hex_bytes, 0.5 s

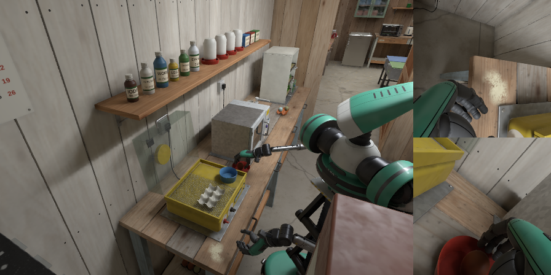R 210 985 1272, -25 96 14, -83 -28 47, 51, tips 15 12 125, 22 79 126, 4 78 126, -12 71 122, -27 75 109. L 138 927 674, -53 33 78, 33 -76 55, 34, tips 15 -22 124, 21 -72 125, 4 -71 125, -13 -72 122, -28 -74 110. Camera 1882, -1 52 86, 100 2 0

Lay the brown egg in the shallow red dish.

80A8535B08008008004818007E980080083B8008008328007FF87F8027FD8377FA800800800800800800A4B800800800800800800800800800800800800800800800
